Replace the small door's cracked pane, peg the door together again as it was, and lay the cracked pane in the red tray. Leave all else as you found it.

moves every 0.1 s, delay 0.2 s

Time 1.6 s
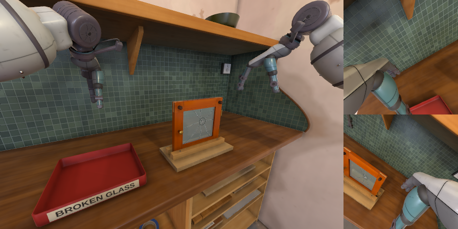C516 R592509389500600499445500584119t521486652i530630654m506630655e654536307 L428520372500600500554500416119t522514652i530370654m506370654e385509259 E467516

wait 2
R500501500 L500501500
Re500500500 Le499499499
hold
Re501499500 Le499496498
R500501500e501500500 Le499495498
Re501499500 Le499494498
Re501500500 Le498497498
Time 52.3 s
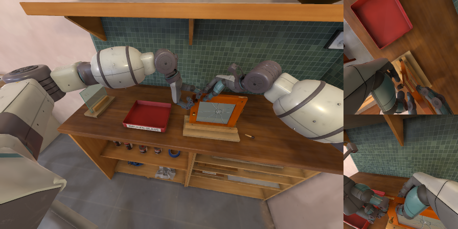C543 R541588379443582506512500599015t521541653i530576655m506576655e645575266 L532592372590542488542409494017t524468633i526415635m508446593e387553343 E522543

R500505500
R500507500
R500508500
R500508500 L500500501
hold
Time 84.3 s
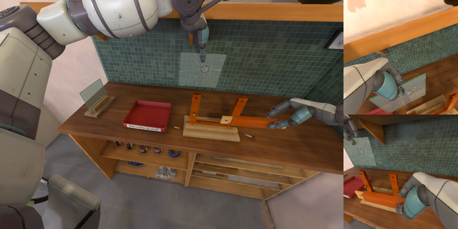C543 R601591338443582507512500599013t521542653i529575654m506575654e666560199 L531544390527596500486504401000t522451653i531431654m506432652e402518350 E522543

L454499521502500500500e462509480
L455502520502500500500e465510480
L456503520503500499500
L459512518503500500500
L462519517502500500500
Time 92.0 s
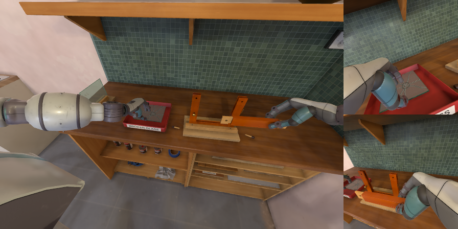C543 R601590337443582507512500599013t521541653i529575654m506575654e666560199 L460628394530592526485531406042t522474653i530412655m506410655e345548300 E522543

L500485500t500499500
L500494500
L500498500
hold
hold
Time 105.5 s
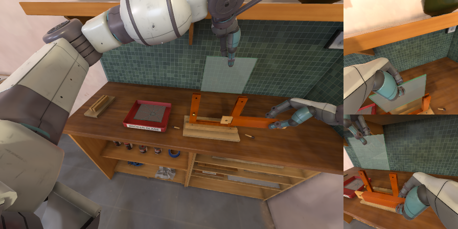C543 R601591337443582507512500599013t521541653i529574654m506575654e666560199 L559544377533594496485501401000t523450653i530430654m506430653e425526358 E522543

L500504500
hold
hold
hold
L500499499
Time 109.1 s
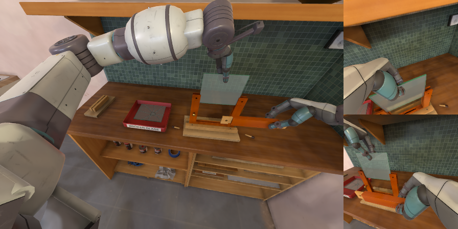C543 R601591337443582507512500599013t521541653i529574654m506575654e666560199 L559562377534594496486500401000t523450653i530430654m506430653e423535358 E522543

L499502500
L500507500
L500514500
L500519500e497508499
L500525500e496511499
L500528500e497513499
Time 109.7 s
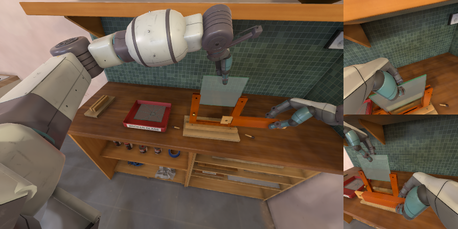C543 R601591337443582507512500599013t521541653i529574654m506575654e666560199 L559565377534594496486500401000t523450653i530430654m506430653e422537359 E522543

L499532499e497516500
L500530499e497516499
L500530500e497516499
L500529500e498514499
L499527499e498514499
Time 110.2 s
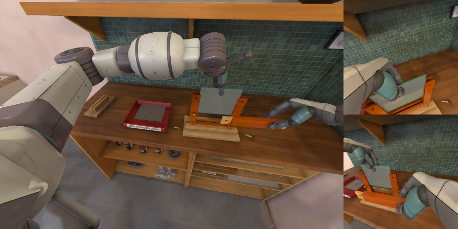C543 R601591338443582507512500599013t521541653i529574654m506575654e666560199 L559581377534594495486500401000t522450653i530430654m506430653e421544358 E522543

L499522499e498512499
L500517500e499509499
L500515499e500508499
L500510500e500505499
L500507500e500503499
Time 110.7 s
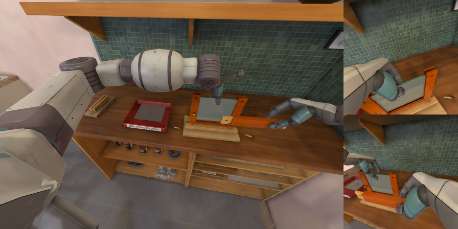C543 R601591337443582507512500599013t521541653i529574654m506575654e666560199 L559594377534594495486500401000t522450653i530430654m506430653e420551358 E522543

L500505500e500503500
L500503499e500502500
Le500501500
hold
hold
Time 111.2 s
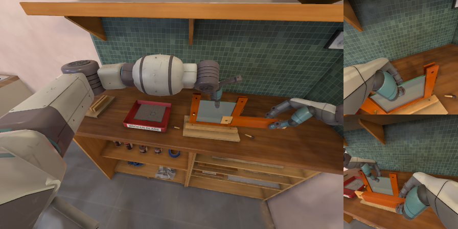C543 R601591338443582507512500599013t521541653i529574654m506575654e666560199 L559598377534594496486500401000t522450653i530430654m506430653e420553357 E522543

L500501500t499498499i500506498m500503499
L500500500t500499500i500502500m500501500
L500498500t500499500i500499500m500499500
L500495500t500499500
R498497501 L500488500t500500499i500499500m500499500
R494495504 L500481500i500499500m500499500
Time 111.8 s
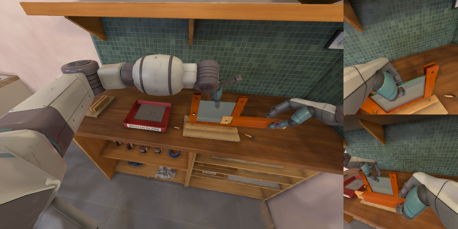C543 R601591338443582507512500599013t521541653i529574654m506575654e666560199 L559598377534594496486500401001t522451653i530430654m506429653e420553357 E522543

R488492507 L500474500t500503500i500497500m500497500
R482488511 L500469500t500510500i500493500m500493500e501482502
R475483516500500501500 L499466500t499514500i500489500m500489501e500480501
R469481519 L497467500500500499500t499514500i500487500m500487501e497483500
R466478522501500500500 L491469501500500497500t499513500i500487500m500487501e489488498
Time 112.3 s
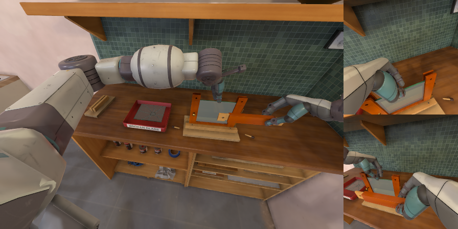C543 R596587341443582507512500599013t521541653i529574654m506575654e666561204 L559587377534594496486500401009t522455653i530425654m506425653e421548358 E522543

R465478523501500501500 L484473502499500495500t500512501i500488501m500488501e480492495
R467478523 L478474503499500493500
R472481523 L474475502499500492500t500505500i500498500m500497500
R479488524e492500535 L472478502498499491500i500501500m500501500
R486492524e493499530 L473479502498499491500
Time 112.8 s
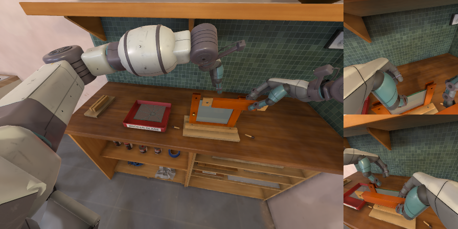C543 R579576352442581507512500599013t521541653i529574654m506575654e664564225 L553571377540591495486501401049t521475653i530406655m506406655e413542356 E522543

R494496525 L475479503498500491500
R500501525 L478482502498500492500
R502502525501500501500 L483485502499500494500
R503502524 L490490501
R503503520 L496496500500500498500
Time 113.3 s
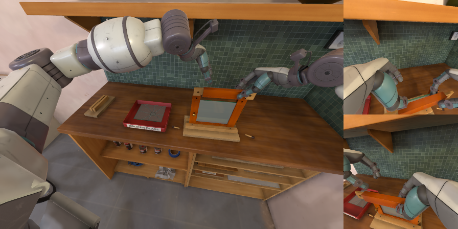C543 R572573365442581507512500599013t521541653i529574654m506575654e660565241 L540560378554584493487500401050t521477653i530407655m506407655e394543348 E522543

R503502516
R502501511 L500500500
R501500506
hold
R500500500
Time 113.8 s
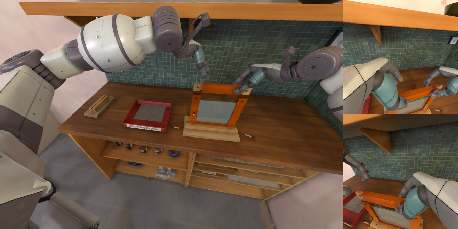C543 R573574375442581507511499599013t521541653i529574654m506575654e656567248 L537557378557582493487500401050t521477653i530407655m506407655e390543346 E522543

R500500500
hold
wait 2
R500501500
R501502499
R501505499
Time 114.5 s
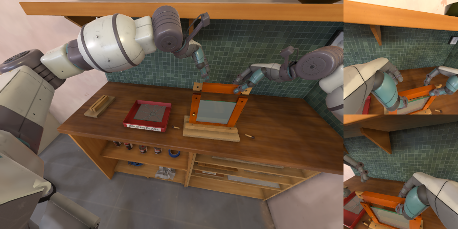C543 R573574375442581508512499599013t521541653i529574654m506575654e656567248 L537557378557582493487500401050t521477653i530407655m506407655e390543346 E522543

R501506500
R501506500
R501503500500500499500
R500501500
hold
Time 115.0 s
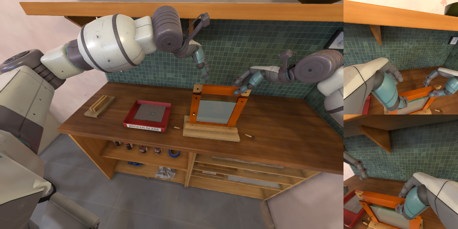C543 R574577375442581508512499599013t521541653i529574654m506575654e656568248 L537557378557582493487500401050t521477653i530407655m506407655e390543346 E522543

hold
hold
R500500500
R500501500
R500502500
R500503500
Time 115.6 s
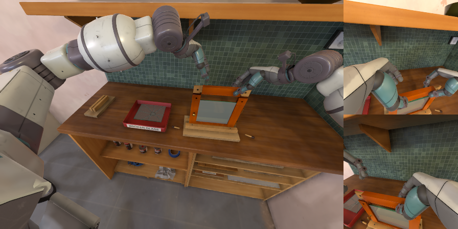C543 R574577375442581507512499599013t521541653i529574654m506575654e656568248 L537557378557582493487500401050t521477653i530407655m506407655e390543346 E522543

R500504499
R500505499
R500505500
R500505500
R500505500
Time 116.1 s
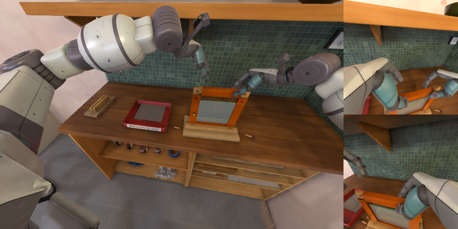C543 R574579375442581508512499599013t521541653i529574654m506575654e656569247 L537557378557582493487500401050t521477653i530407655m506407655e390543346 E522543

hold
R500504500
hold
hold
hold
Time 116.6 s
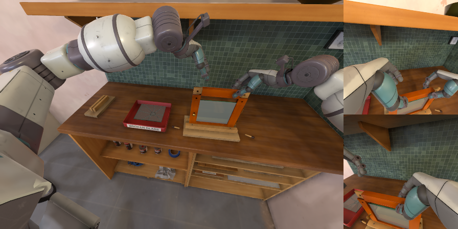C543 R574580375442581508512499599013t521541653i529574654m506575654e656569247 L537557379557582493487500401050t521477653i530407655m506407655e390543346 E522543

L501504501t500497500i500504500m500504500
L501510502t500495500i500505500m500505500e500500499
L502519502499500501500i500505500m500505500
L503525503t500496500i500505500m500505500
L505530503t500497500i500505500m500505500
L505528503t500497500i500505500m500505500
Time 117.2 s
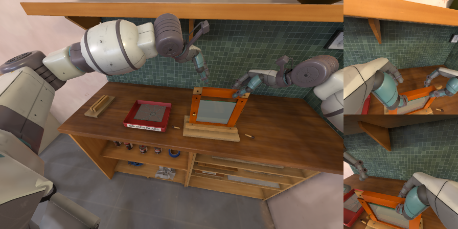C543 R574580376442581508512499599013t521541653i529574654m506575654e656569247 L538563379556582492487500401040t521473653i530412655m506412655e390544346 E522543

L507525501t500496500i500505500m500505500
L509521500t500496500i500505500m500505500
L510516499t500496500i500506500m500505500e507505503
L509512499t500496500i500506500m500505500
L505507500t500496500i500506500m499505500
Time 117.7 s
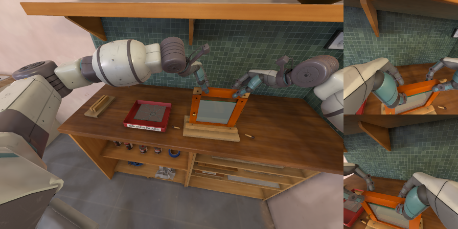C543 R574580375442581508512499599013t521541653i529574654m506575654e656569247 L541576380557582492487499401027t522468653i530420655m506420655e393551347 E522543

L502505500499500500500t500496500i500506500m499505500
Lt500496500i500501500m500500499
Lt499500500i500502499m500501499
Lt501482495i500515495m501508497
Lt504464485i499527488m501515494
Lt507452475i499535482m501519491
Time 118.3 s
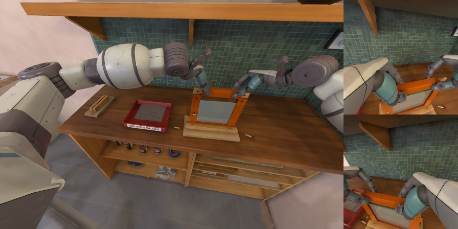C543 R574580376442581508512499599013t521541653i529574654m506575654e656569247 L543579380557582492487499401018t522463653i530425655m506424654e395552348 E522543

hold
R500502500500500500500 Lt507453476i500535483
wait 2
R500503500 L501501500
R499505500 L501502500
R499508500 L501505500
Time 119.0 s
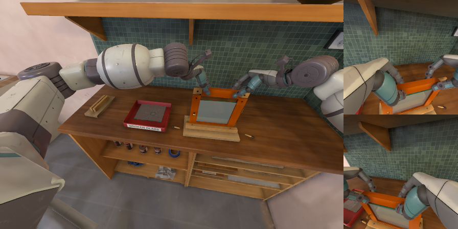C543 R574580376442581508512499599013t521541653i529574654m506575654e656570247 L543579380557582492488499401013t522460653i530427655m506426654e394552348 E522543

R500511501 L501509500
R500513501 L501512500
R500514501 L501513500
R500513500 L501513500
R500513500e501501498 L501513500
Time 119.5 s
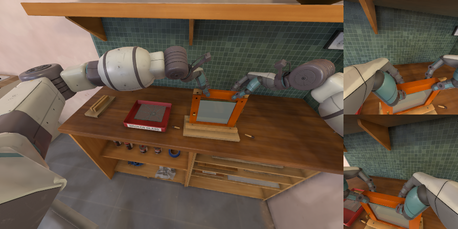C543 R574583376442581508512499599013t521541653i529574654m506575654e656571247 L543582380557582492488499401013t522460652i531427655m506426654e395554348 E522543

R500513500 L501513500
R500513500 L501513500
R500513500 L501512500
R500512500 L501512500
R500510500 L501510500
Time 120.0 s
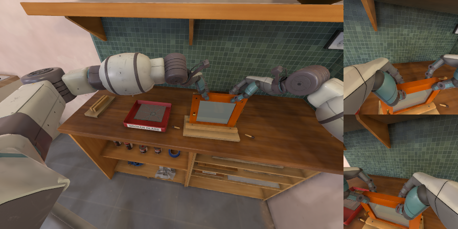C543 R574588376442581508512499599013t522541653i529574654m506575654e656572246 L543587380557582492488499401013t522460652i531427655m506426654e394556347 E522543

L501507500
R500509501t504544479
L502507500
Rt507549474i500469485m501484493
hold
Rt504538483i500476490m501488495 Lt504464485i498527488m501514494
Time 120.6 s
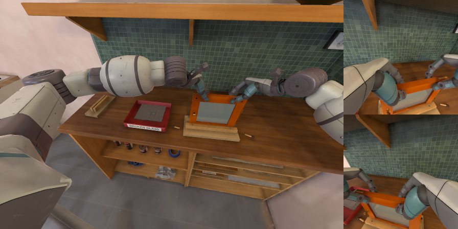C543 R574589376442581508512498599013t522542653i529575654m506575654e656573246 L543589381557582492488500401013t522460652i531427655m506426654e394558347 E522543

R500508501t501513496i501491497m500496498 Lt501487496i499510497m500505498
R500507501t500499500i501500500m499500500 L502505500t499500500i499500500m499500500
R499506501 L502503500t499500500i499499500m500499500e500496501
R499501501t499499500i500500499m500500499 L501499500t499500500
R499494500i500501500m501501500 L499493500t500500499i500500499m500500499
R499494499t500499499i500503500m500503500 L497493499t501501499i500497499m500497499
R499498499t500494499i500507500m500507500 L495492500t500505500i500492500m500493500
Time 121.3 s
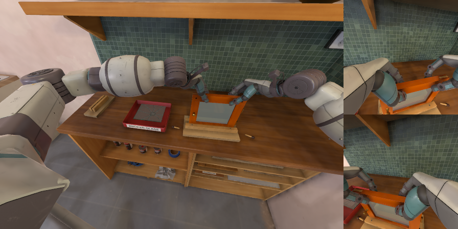C543 R573590375442581508512499599018t522538653i530576654m505576654e655573244 L543589379557582492487499401018t522463653i531425655m506424655e393556346 E522543

R500501500t500490500i500510500m500510500 L494488501t500508500i499488499m500489500
Rt500491501i500510501m500509501 L492482502t499509501i499489500m500489501
Ri500505501m500505501 L489477501t499505501i499494500m500494501
R500501500 L482476496m500499500
L475478492
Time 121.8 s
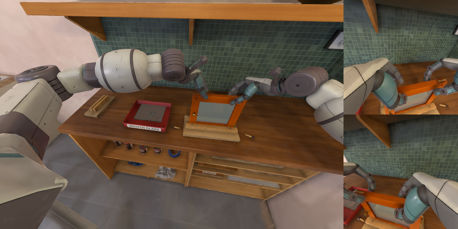C543 R573589375442581508512499599037t522529653i530587654m506587654e656572245 L541582380557582492487499401037t522470653i530413654m506413654e392554346 E522543

L469480488i500501500e471486483
Rt500501500 L467485486e469487480
L474489489
L484494493
L493498497
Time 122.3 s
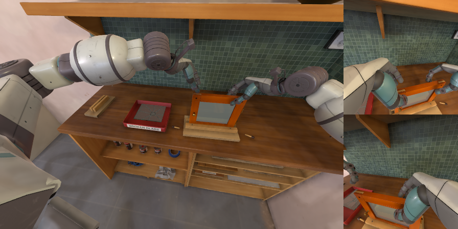C543 R573588376442581508512499599041t521527653i530588655m506588654e656572246 L527570376557582493488500401040t521473654i530412655m506412654e379547339 E522543

hold
hold
hold
hold
hold
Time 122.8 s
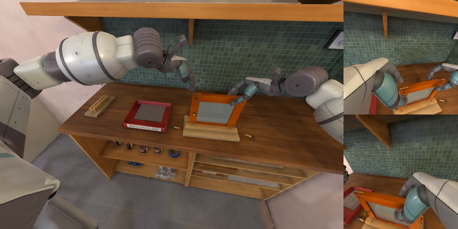C543 R573589375442581508512499599040t522528653i530588655m506588654e656572245 L523569373557582492487499401040t521473654i530412655m506412654e375546335 E522543

L500502500
R500502500
hold
hold
hold
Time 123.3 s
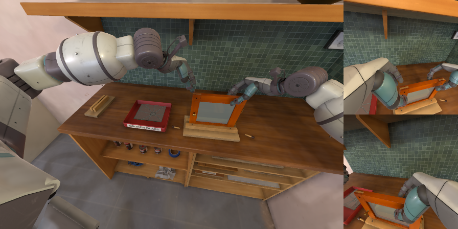C543 R573589376442581508512499599040t522528653i530588655m506588654e656572246 L523569373557582492487499401040t521473654i530412655m506412654e375546336 E522543

L499501500t500501500i500498501
Lt500509501i499487502m500509496
Lt500524502i496473502m501524475
Lt500534499i493466498m502532452
Lt500530497i493474496m502521453
hold
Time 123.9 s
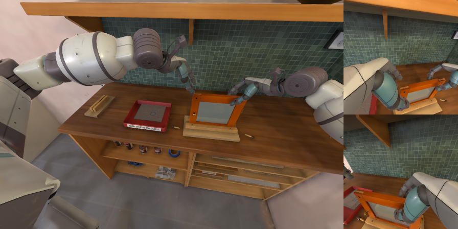C543 R573589375442581508512499599040t522528653i530588655m506588654e656573245 L522569373557582492487499401058t521490656i527390657m506432637e375546335 E522543

Lm501502489
Lm501500493
hold
hold
hold
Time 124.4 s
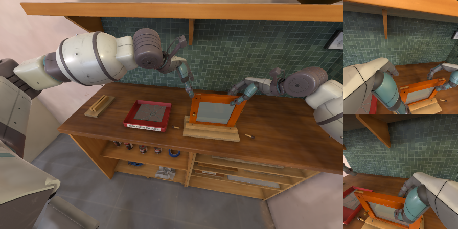C543 R573589375442581508512499599040t522528653i530588655m506588654e656573245 L522569373557582492487499401083t521513652i521373653m509446595e375546335 E522543

Lt500496501i500501500
R498500500 L496501501501500501500t500493501i500504501
R495500500 L491502501501501503500t500490501i500506501
R491500501 L483505502501501505500t500490500i500506499
R487500502 L476507504501501508500t500490500i500506499
R482500502 L469511505502502511500t500490500i500506498
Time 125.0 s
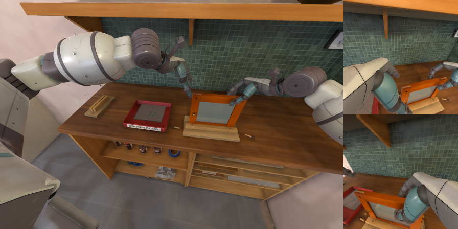C543 R572589375442581508512499599040t522528653i530588655m506588654e655573246 L520570374554584492487499401069t521504653i522382656m509446593e373546335 E522543

R480500503 L466516505503503513500t500489500i500506499
R477500503 L470523505503503514500t501490497i500508500
R476500503499500499500 L477530505503502515500t501490490i500509495e497499498
R477500503e493499516 L486538504503502516500t502490484i501510490e505502505
R477501504e493499515 L493543504503503516500t502492484i502509485e511507510
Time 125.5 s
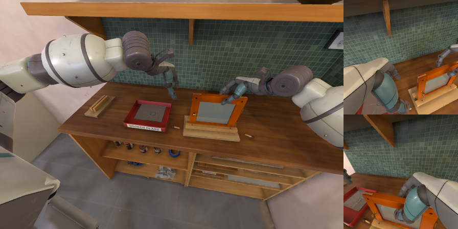C543 R562589377442581508512499599040t522528653i530588655m506588654e653574251 L503579376535594495483501402046t522487652i522394654m509446593e367545329 E522543

R477499504 L498547503503503515500t501493490i502509486e516511513
R476501503500499500500 L500550502504503515500t500493495i502509491e519514515
R477500503 L500550502504503515500t500494499i502509497e521515516
R478499503 L500549503504502515500t500493499e522515515
R482500502 L500549502503502513500t500494500i500505500e521516513
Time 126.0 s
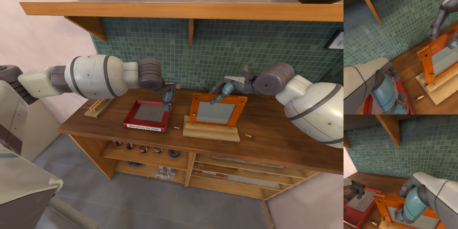C543 R549589378443582507511500599040t522528653i530588655m506588654e648575259 L499603378507600499477501403024t524473633i525411635m509446593e372549333 E522543

R486499502500500500500 L501545501503502511500t501497498i501509497m500500498e518516511
R490502501 L500542500502501508500t500503500i500501500m500500499e515516508
R494500501 L501532500501501505500t500501501i500499501e510512505
R497498500 L500520500501501503500t500498500i500501500
L500514500t501489496i502511495m500500497
